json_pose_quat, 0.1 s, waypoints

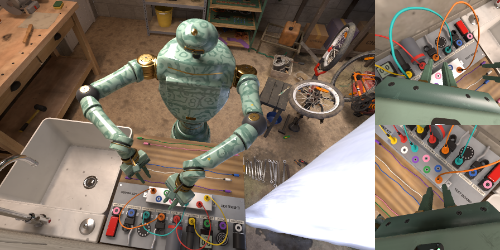R 567 -157 145, 29 38 -88, 80 -60 1, 23. L 663 -32 175, 42 -39 -82, -69 -72 -1, 23. Base. Camera 823 40 997, -55 -5 -83, -13 99 3
{"right": {"position": [0.567, -0.157, 0.145], "rotation": [0.107, -0.865, -0.436, -0.224], "gripper": 0.023}, "left": {"position": [0.663, -0.032, 0.175], "rotation": [0.108, 0.884, -0.357, 0.280], "gripper": 0.023}, "base": [0.000, 0.000, 0.000]}

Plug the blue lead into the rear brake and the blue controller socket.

{"right": {"position": [0.565, -0.158, 0.171], "rotation": [0.089, -0.859, -0.476, -0.166]}, "left": {"position": [0.657, -0.023, 0.226], "rotation": [0.106, 0.876, -0.404, 0.240]}}
